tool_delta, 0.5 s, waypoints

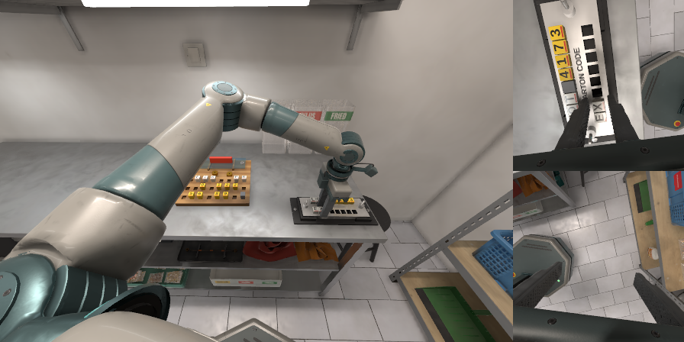R 569 313 -28, 0 100 0, 91 0 -41, 128. L 235 506 375, 0 100 0, -2 0 -100, 33. Base. Head 24 41. Camera 550, 0 66 75, 100 0 0

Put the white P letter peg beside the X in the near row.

R500500500500500500500 L447473443500500499500 B500500500 E499500
